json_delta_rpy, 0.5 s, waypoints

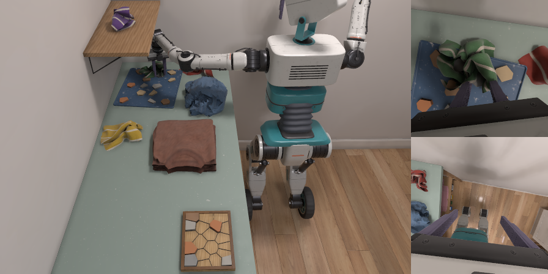R 371 -30 374, 0 0 -100, 0 -100 0, 128. L 414 710 22, 13 3 -99, 25 -97 0, 46. Base. Camera -1327 529 1060, 74 -4 -67, -5 -100 0

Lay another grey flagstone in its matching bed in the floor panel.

{"left": {"position": {"x": -27.3, "y": -22.1, "z": 14.2}, "rotation": {"roll": -0.2, "pitch": 0.1, "yaw": 21.1}, "grip": 0.28}, "base": {"forward": -0.2, "left": 0.0, "turn_left": 0.0}}
